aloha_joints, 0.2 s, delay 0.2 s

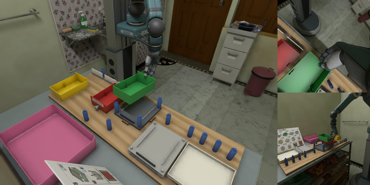R joints 43 38 95 45 -132, 430 -396 1017, 0 -62 -79, 3 79 -62, 4, tips 15 37 125, 23 55 125, 6 55 125. Torso joints 739. Base. Camera 825 -1010 1486, -46 63 -63, 80 60 2
[0.755, 0.664, 1.660, 0.791, -2.304, 0.04, 0.015, 0.037, 0.125, 0.023, 0.055, 0.125, 0.006, 0.055, 0.125, 0.739, 0.000, 0.000, 0.000]

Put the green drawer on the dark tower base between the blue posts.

[0.690, 0.703, 1.606, 0.798, -2.236, 0.00, 0.015, 0.045, 0.122, 0.023, 0.053, 0.125, 0.006, 0.051, 0.123, 0.739, 0.000, 0.000, 0.000]
